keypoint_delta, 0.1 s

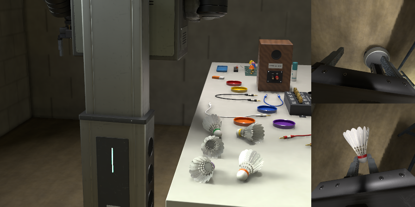R -65 348 2115, -18 89 41, 91 0 42, 25. L -372 300 2004, 0 100 0, 97 0 -23, 110. Base. Camera 1284, 0 26 97, 100 0 0

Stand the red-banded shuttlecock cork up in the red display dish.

R500500500505500501497500498 L500500500 B500500500
